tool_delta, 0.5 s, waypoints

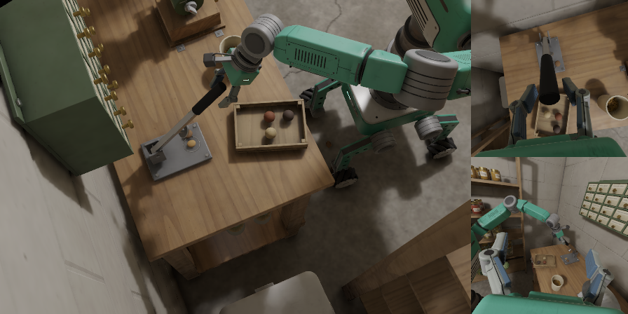R 50 880 1011, 0 10 -100, -99 10 1, 116. L -84 1169 570, -48 86 -19, -37 0 93, 46. Camera 1425, -4 94 33, 100 4 0

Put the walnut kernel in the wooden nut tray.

R500499500500500500500 L459468525484527521500
